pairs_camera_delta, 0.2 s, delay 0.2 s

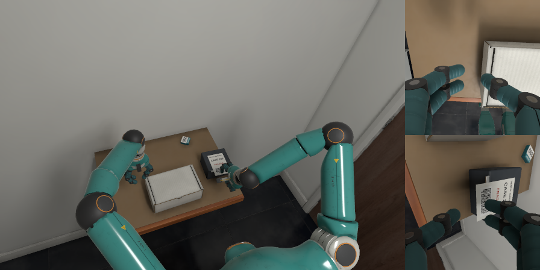R 101 177 1128, -26 13 96, -21 -97 8, 31, tips 0 -25 145, 12 24 146, -12 24 147. L -255 171 1062, -10 66 75, 92 -22 32, 21, tips 0 20 145, 12 -18 147, -12 -19 147. Base. Camera 1067, 10 -66 -74

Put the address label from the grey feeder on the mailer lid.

R: position x=+10 y=-5 z=+16 rotation rx=+9.6 ry=-2.0 rz=+4.0 grip=-10 thumb thumb_x=+0 thumb_y=+3 thumb_z=-1 index index_x=+0 index_y=-3 index_z=-1 middle middle_x=+0 middle_y=-4 middle_z=-1 | L: position x=-1 y=-1 z=+1 rotation rx=-0.2 ry=-0.5 rz=+0.1 grip=+1 thumb thumb_x=+0 thumb_y=+1 thumb_z=+0 index index_x=+0 index_y=-1 index_z=+0 middle middle_x=+0 middle_y=-1 middle_z=+0 | base forward=+0 left=+0 turn_left=+0.0
